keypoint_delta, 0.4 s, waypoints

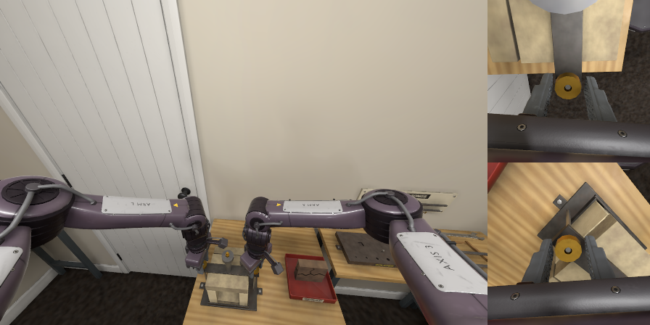R 43 640 312, 0 100 0, -73 0 -69, 37. L -151 638 328, 0 100 -1, -19 -1 -98, 37. Base. Camera 817, 0 51 86, 100 0 0

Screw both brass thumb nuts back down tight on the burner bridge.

R500498501450501516550501482 L500500500549500516448499486 B500500500
